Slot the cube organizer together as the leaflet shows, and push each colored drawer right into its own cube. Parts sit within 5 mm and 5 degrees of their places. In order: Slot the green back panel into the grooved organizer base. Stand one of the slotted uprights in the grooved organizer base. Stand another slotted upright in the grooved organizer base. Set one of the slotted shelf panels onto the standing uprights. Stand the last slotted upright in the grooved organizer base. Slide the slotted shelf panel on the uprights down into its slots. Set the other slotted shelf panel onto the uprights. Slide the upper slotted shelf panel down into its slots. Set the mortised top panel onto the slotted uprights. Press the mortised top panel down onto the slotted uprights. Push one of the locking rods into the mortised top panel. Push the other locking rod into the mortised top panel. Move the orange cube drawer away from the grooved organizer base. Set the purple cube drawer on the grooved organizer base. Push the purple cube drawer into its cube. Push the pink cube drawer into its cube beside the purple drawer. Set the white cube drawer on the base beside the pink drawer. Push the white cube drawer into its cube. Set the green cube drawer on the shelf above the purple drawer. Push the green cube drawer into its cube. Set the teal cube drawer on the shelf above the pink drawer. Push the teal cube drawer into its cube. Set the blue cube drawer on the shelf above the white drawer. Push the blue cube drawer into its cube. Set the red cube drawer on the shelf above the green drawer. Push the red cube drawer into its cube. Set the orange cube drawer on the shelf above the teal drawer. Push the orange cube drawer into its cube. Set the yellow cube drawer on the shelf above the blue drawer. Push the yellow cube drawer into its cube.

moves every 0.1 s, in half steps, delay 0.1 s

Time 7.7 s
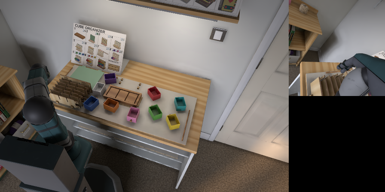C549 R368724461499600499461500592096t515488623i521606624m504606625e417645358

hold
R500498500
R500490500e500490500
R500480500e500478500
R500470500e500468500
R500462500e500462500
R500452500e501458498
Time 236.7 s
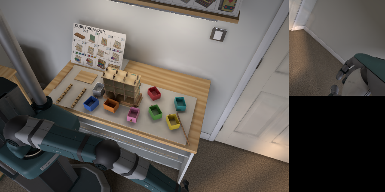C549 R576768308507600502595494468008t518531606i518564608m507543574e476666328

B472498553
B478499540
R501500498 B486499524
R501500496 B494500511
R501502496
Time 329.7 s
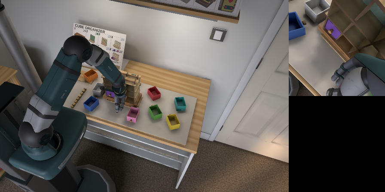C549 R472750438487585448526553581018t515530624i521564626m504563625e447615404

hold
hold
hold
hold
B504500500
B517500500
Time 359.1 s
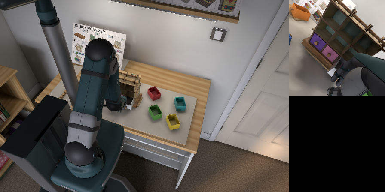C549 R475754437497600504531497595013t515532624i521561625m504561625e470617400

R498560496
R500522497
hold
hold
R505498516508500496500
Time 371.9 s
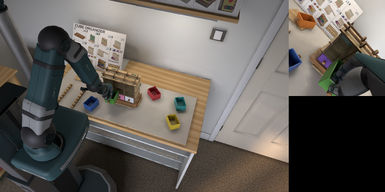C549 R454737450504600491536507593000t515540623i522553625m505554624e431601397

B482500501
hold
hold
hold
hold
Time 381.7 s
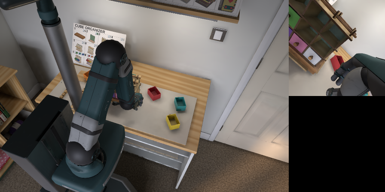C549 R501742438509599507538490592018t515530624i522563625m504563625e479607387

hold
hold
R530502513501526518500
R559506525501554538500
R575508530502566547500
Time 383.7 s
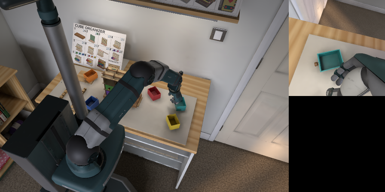C549 R557749464475577559550563440018t515530624i522563625m504563625e507640395

R554506529491560515500
R550504526490554513500
R540502521493542509500
R520502510496522505500
hold
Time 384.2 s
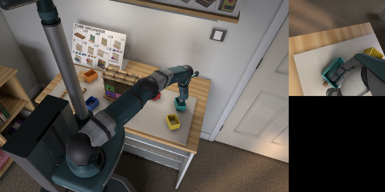C549 R571751470494580560508560420018t515530624i522563625m504563625e511665399

hold
R502498501501500498500
hold
R500508500
R500532500
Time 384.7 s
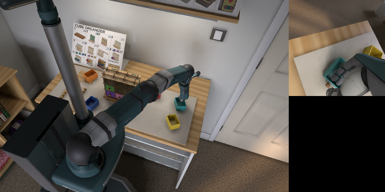C549 R571751470495580560507560420018t515530624i522563625m504563625e511665399

R502550501
R502550501
R500534500
R498516499
hold
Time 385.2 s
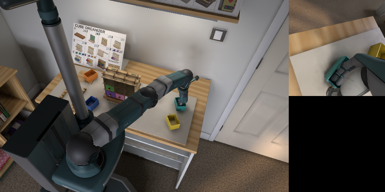C549 R571760471494580560507560420018t515530624i522563625m504563625e511676399

hold
Rt500504500i500497500m500497500
Rt500505500i500496500m500495500
Rt500505500i500495500
Rt500505500i500495500m500495500
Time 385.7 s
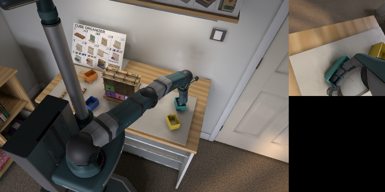C549 R571761470495580560507560421011t516534624i522560625m504560625e511676399

Rt500504500i500495500m500495500
Rt499500500i500495500m500495500
Rt500503499i499498499m500499499
Rt501510496i499496498m500498498
Rt502517494i499494497m500498498
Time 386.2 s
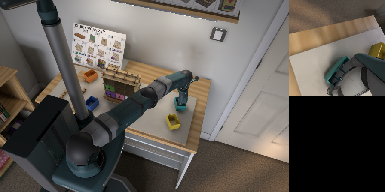C549 R571761471495580560507560421006t515535625i521555625m504556625e511676399

Rt501517494i499492497m500496498
hold
hold
R500484500
R500464500
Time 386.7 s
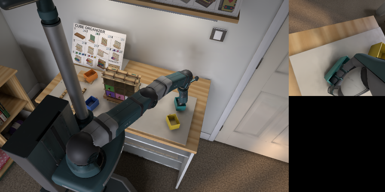C549 R571760470494580560507560420003t515537624i520555625m504556625e511674399

R502446501
R500438500
R500424500t502511496i500491496m501496498
R500418500
R498444499
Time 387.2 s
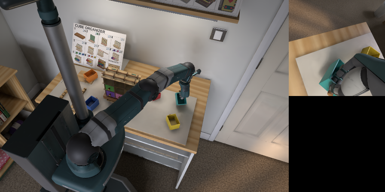C549 R571742471495580560507560421000t515541623i521554625m504556625e511659398

R500478500
hold
hold
R478498486504476495500
R455498473509452492500
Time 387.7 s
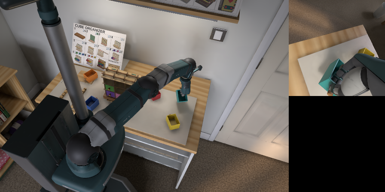C549 R571740471494580560509560421000t515541623i521554624m505556624e511658398

R440494463510438487500
R438496462508436486500
R437498464507434485500
R436498465506432482500
R434498464505432481500
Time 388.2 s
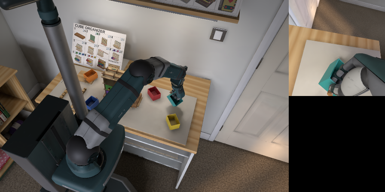C549 R554739462470577556556562445000t515541623i521554624m505556624e504631393

R434498464503432480500
R435496467502432478500
R433496468500432477500
R432496467500432477500
R431496469500432474500
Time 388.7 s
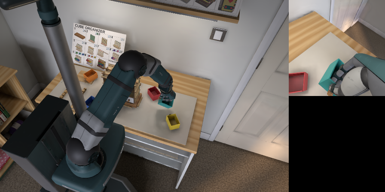C549 R535739451457585531589545499000t515541623i521554624m505556624e495615386

R431496469499430472500
R428496469499430472500
R426496468498430470500m500495498
R425496470496430469500
R425496470497430468500
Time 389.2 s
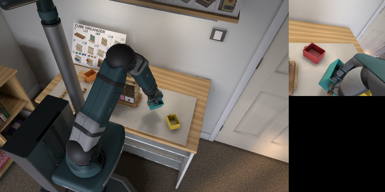C549 R519738443468595508583524550000t515541623i521554624m505555624e488608383

R423496468497430465500
R422496467497430465500
R422498467498430463500
R444500477498450473500
R472500491499478489500
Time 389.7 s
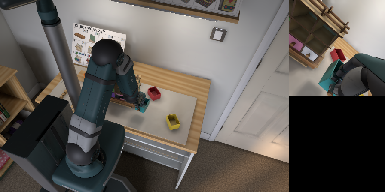C549 R500737433503600495540504592000t515541623i521554624m504555625e477601380

hold
hold
hold
R500500500500500500500
B498500500
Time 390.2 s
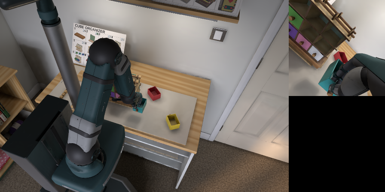C549 R499737433503600494538504592000t515541623i521554624m504555625e476601380

B489500500
B475500500
R494498501 B460500500
B449500501
B443500501
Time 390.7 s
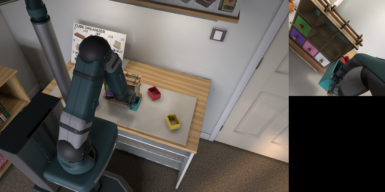C549 R485737438503600494538504592000t515541623i521554624m504555625e462601386

B443500500
B447500500
B456500500
B469500500
Rt501510497i500492497m500494497 B485500500
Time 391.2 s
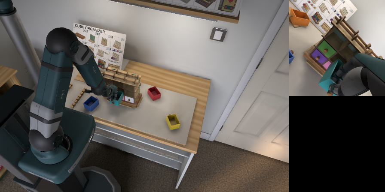C549 R461737447503600494538504592000t515541623i521554624m504555625e438601394

hold
hold
hold
hold
hold
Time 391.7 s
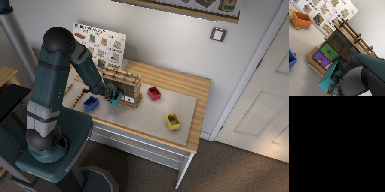C549 R460737447503600494538504592000t515540624i522554624m504555624e438601394

hold
hold
hold
R503500500
R507500498
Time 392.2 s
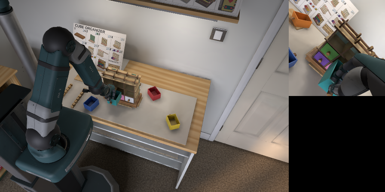C549 R461737447503600494538504592000t515540624i522554624m504555624e438601394

hold
hold
hold
R504502511504500498500
R509504525507500498500
R511504529
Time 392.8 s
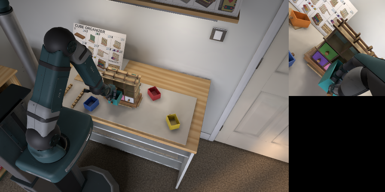C549 R462738449504600497538502592000t515540624i522554624m504555624e439602395

R509502527504500498500
R509500525t502511496
R509500525
R508502522504500498500
R508504522505500496500
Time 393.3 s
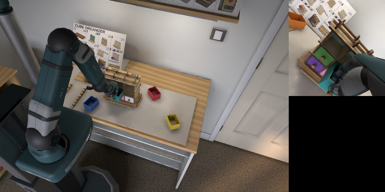C549 R464738455505600498538500592000t516540624i522554624m504555624e439604398

R506502512504500498500
hold
R500498500
hold
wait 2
Rt501506498i499496499m500498499
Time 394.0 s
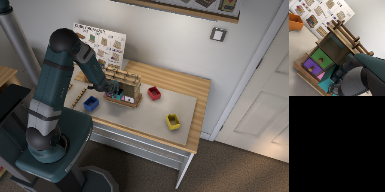C549 R465739458506600501538497592000t516540624i522554624m504555624e440605399

Rt500499500i500499500m500499500
Rt500498500i500502500m500502500
Rt500496500i500504500m500504500
Ri500504500
Ri500502500
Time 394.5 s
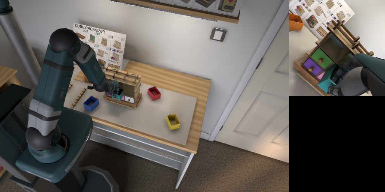C549 R465739458506600501538497592006t515536624i522557625m504558624e440605399

hold
hold
R498490493
R494470485
R485464463498498499500
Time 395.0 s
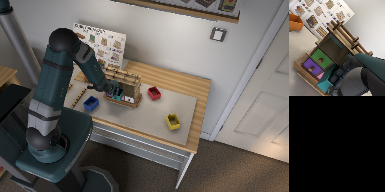C549 R465736457506600501538497592008t516536624i522558625m504559625e439603397

R472478435t500499500i500501500m500501500
R468510430t500498500i500502500
R476544446t500498501m500501501
R488576470501500498500i500502501m500501501
R496594489504500498500
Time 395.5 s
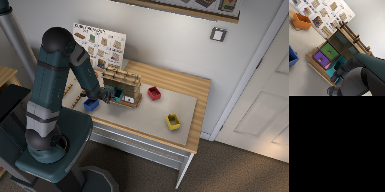C549 R459739443507600501537497593011t515534624i522559625m504560625e438601394

R499582494t500499500
R500542497i499500500
hold
Rm500501500
hold
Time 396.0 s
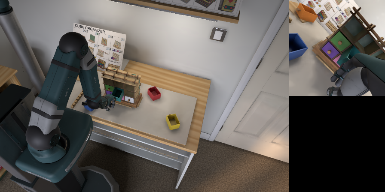C549 R459752442508600502537495593013t515533624i521560626m504560625e444613406

hold
hold
hold
R499500502
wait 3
R504496511507502498500
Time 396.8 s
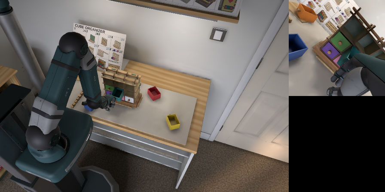C549 R459752442508600502537495593013t515533624i521560626m504561625e444613406

R508494522514502495500
R509488527514502495500
R511482531511500496500
R513482535508500496500m500506502
R511486534507500498500
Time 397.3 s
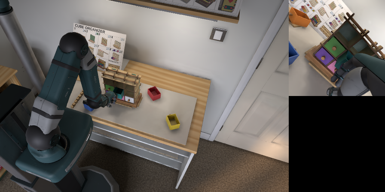C549 R461749450512599513538484591013t515533624i521560626m504561625e444613407

R510492533507500498500m500501500
R511496534507500498500m500499500
R509498527507500498500
R507496521507500498500m500499500
R503496510
